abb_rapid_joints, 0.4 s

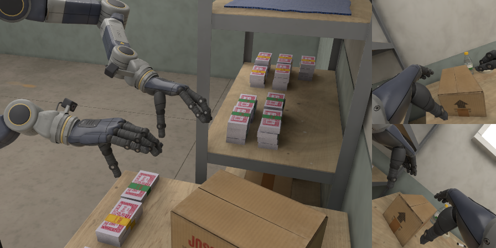R joints 41 19 -72 106 -22 -44 39, 567 -62 239, 63 9 -77, 76 14 63, 96, tips 15 -12 123, 21 106 124, 4 106 126, -13 107 122, -28 104 102. L joints 44 75 -103 96 3 -37 104, 621 82 253, 45 -39 -80, -88 -4 -47, 96, tips 15 12 123, 21 -106 124, 4 -106 125, -13 -107 122, -28 -104 102. Torso joints 769. Camera 860 -647 670, -26 84 -47, 95 30 0
T_ROB_R: MoveAbsJ [40.5,19.2,-72.3,105.9,-22.4,-44.5,38.5], vmax, fine, tool0;
T_ROB_R: g_MoveTo 96.0;
T_ROB_R: Set_thumb [15.0,-12.2,123.0];
T_ROB_R: Set_index [21.0,105.7,124.2];
T_ROB_R: Set_middle [3.9,106.2,125.7];
T_ROB_R: Set_ring [-12.5,106.7,121.6];
T_ROB_R: Set_little [-28.2,104.4,102.2];
T_ROB_L: MoveAbsJ [43.9,74.8,-103.5,95.8,2.7,-37.0,103.9], vmax, fine, tool0;
T_ROB_L: g_MoveTo 96.0;
T_ROB_L: Set_thumb [15.0,12.2,123.0];
T_ROB_L: Set_index [21.0,-105.8,124.2];
T_ROB_L: Set_middle [4.1,-106.1,125.1];
T_ROB_L: Set_ring [-13.0,-106.5,121.9];
T_ROB_L: Set_little [-28.1,-104.4,102.2];
Set_torso [769.4];

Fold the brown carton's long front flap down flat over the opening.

Stop;
